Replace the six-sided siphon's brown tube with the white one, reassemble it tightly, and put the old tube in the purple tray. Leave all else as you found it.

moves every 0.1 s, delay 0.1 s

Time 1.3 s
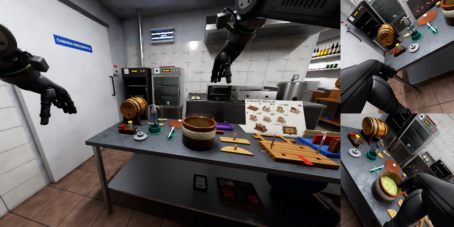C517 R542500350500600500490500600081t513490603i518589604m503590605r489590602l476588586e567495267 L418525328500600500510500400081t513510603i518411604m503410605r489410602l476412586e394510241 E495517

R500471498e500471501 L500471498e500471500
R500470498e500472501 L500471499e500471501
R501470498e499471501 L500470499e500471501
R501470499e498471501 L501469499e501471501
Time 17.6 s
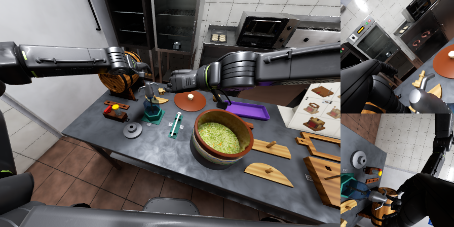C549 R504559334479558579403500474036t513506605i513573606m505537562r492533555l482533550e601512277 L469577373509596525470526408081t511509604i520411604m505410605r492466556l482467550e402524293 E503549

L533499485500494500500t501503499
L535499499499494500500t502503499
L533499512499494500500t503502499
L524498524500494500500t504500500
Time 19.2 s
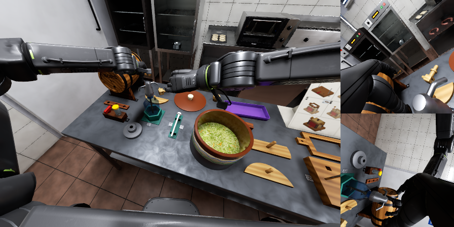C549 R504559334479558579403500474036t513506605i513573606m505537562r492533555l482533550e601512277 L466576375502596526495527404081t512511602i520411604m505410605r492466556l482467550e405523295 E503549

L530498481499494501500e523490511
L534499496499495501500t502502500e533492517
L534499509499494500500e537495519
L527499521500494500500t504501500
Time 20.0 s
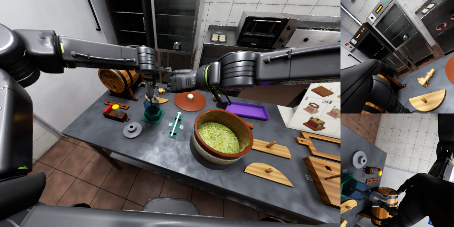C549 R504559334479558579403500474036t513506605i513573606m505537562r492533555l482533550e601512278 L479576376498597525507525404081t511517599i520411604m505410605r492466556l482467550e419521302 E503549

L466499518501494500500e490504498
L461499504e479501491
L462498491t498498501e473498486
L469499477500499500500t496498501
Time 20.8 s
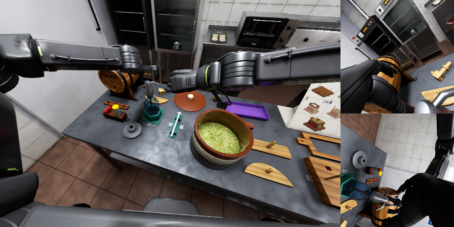C549 R504559334479558579403500474036t513506605i513573606m505537562r492533555l482533550e601512277 L463575375496596526514526405081t513512602i520411604m505410605r492466556l482467550e409521296 E503549

L531499478e517492507
L536499492e528493513
L536499504t502502499
L529499513
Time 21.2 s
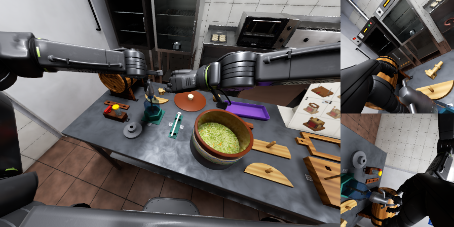C549 R504559334479558579403500474036t513506605i513573606m505537562r492533555l482533550e601513278 L471575368496596526514527405081t509513601i520411604m505410605r492466556l482467550e412519297 E503549

L521499517t504501500
L511499514
Lt504500501
Lt503500501
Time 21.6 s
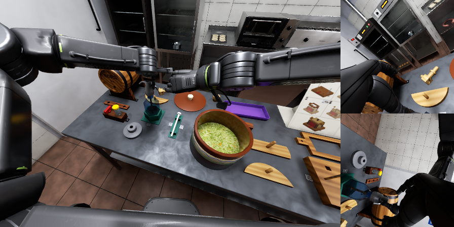C549 R504559334479558579403500474036t513506605i513573606m505537562r492533555l482533550e601513278 L478575373496597526514526404081t511515600i520411604m505410605r492466556l482467550e419520301 E503549

hold
L500499499
hold
Lt500492503i500506501m500503500
L499500495498502500500t499485503i500511501m500508500
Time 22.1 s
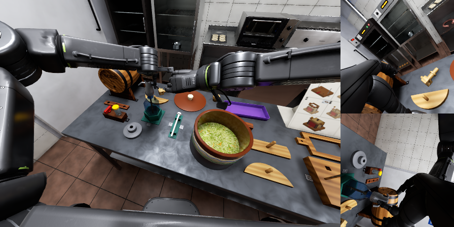C549 R504559334479558579403500474036t513506605i513573606m505537562r492533555l482533550e601513277 L479575374496597526514526404081t513516601i520411604m505410605r492466556l482467550e420520302 E503549

L498500491495504500500t499492503i500514501m500512500
L496501485491507500500t499499501i500512500m500512500
L493501481488510500500t500503500i500511500m500512500
L489502480485512499500i500510500m500512500
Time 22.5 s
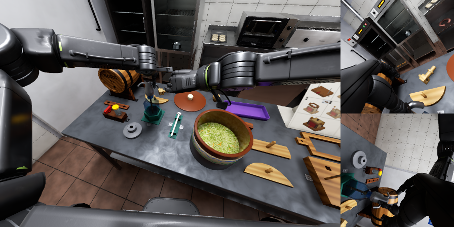C549 R504559334479558579403500474036t513506605i513573606m505537562r492533555l482533550e601513277 L478575372497598522511522403069t513506604i520426606m505422605r492466556l482467550e418520301 E503549

L485501482484513499500i500505500m500511500e479500489
L484500486486512499500i500504500m500505500
L487499490489509499500t500493502m500501500
L492499494t500482503i500507499m500504499r500500498l500500498
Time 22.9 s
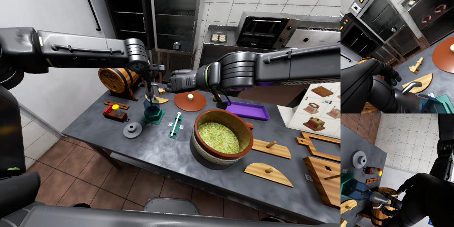C549 R504559334479558579403500474036t513506605i513573606m505537562r492533555l482533550e601513277 L475576366500600506498506400061t513509604i520435606m505435605r492466556l482467550e412520298 E503549

L496499497497503500500t500493500i500501500m500501500r500500499l500500499
Lt500493499m500501500l500500501
Lt500497498r500500501l500500501
Lt500492499
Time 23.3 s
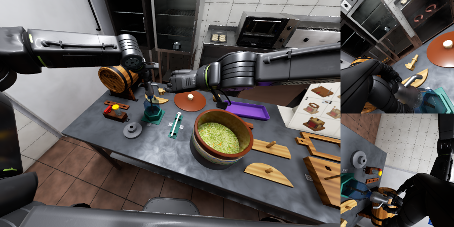C549 R504559334479558579403500474036t513506605i513573606m505537562r492533555l482533550e601513277 L473576364500600501493501400047t513497605i520438605m505437605r492466555l482467550e410520296 E503549

Lt500493500
Lt500488500i500506499m500506499r500500499l500500499
Lt500497500i500503500m500503500r499500500l501500500
L500500498500498500500t500495500i500505500m500504500r499500500l501500500
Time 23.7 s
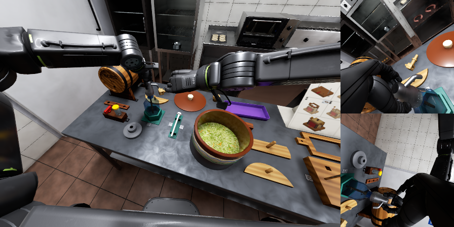C549 R504559334479558579403500474036t513506605i513573606m505537562r492533555l482533550e601513277 L473576364500600501493501400037t513488605i520438605m505438605r492466555l482467550e410520296 E503549

L500500498500495500500t500496500i500504500m500504501r500500501
L500499499500490500500i500505500
L500499499500487500500t500495500i501500500m500505500
L500499499500487500500t500495500i500499500m500506500
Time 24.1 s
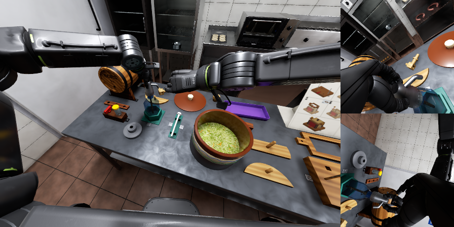C549 R504559334479558579403500474036t513506605i513573606m505537562r492533555l482533550e601513277 L473576364500600500497500400026t513482605i520443605m505443606r492466556l483467550e410520297 E503549

L500499499500489500500t500495500m500501500
Lt500493498i499505499m500505498r500500499
Lt501485496i499509498m499509496r500500497l500500498
Lt502479493i499512497m499512494
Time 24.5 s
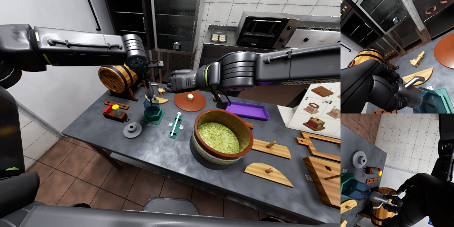C549 R504559334479558579403500474036t513506605i513573606m505537562r492533555l482533550e601513277 L473576364500600500510500400023t513479605i520443605m506444606r492466556l483467550e413519298 E503549

Ll500500498
Lt502482495i499509498m500510496r500500498l501500498
Lt501485496i499507498m500508497r500500498
Lr500500498l500500498
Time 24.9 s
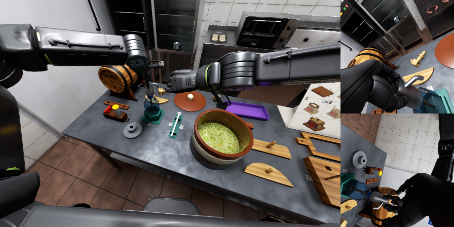C549 R504559334479558579403500474036t513506605i513573606m505537562r492533555l482533550e601513277 L473576364500600500511500401021t513479604i520445605m505445605r492466553l482467548e413519298 E503549

Lr500500498l500500498
L500497499r500500498
L500495499
L500488498r500499498l500499498
L500482498
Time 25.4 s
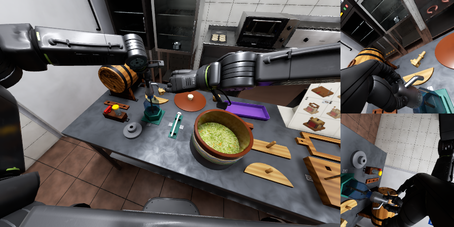C549 R504559334479558579403500474036t513506605i513573606m505537562r492533555l482533550e601513277 L473576364500600500511500401021t513479604i520445605m505445605r492467550l482467545e413519298 E503549

L500475498
L500471499t501484496i498508498m500509497r500499499l500499499e504488495
L500473499t501482494i498509497m500510496
L500479499t501480494i498510497m500511496
